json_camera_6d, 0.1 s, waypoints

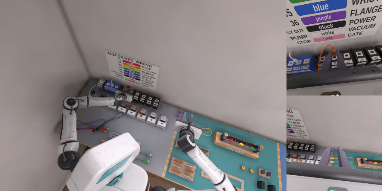R 259 117 919, 29 -35 89, 93 34 -16, 27. L -106 -47 1338, 27 -34 90, 93 32 -16, 17. Base. Camera 1274, 3 -51 -86
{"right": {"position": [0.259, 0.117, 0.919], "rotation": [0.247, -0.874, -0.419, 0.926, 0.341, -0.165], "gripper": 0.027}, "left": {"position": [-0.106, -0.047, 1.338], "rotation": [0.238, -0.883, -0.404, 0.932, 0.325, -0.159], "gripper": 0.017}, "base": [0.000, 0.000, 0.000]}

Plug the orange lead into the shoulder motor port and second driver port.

{"right": {"position": [0.263, 0.116, 0.917], "rotation": [0.244, -0.873, -0.423, 0.924, 0.341, -0.171], "gripper": 0.027}, "left": {"position": [-0.108, -0.048, 1.340], "rotation": [0.233, -0.887, -0.399, 0.933, 0.319, -0.166], "gripper": 0.000}, "base": [-0.001, 0.000, 0.000]}
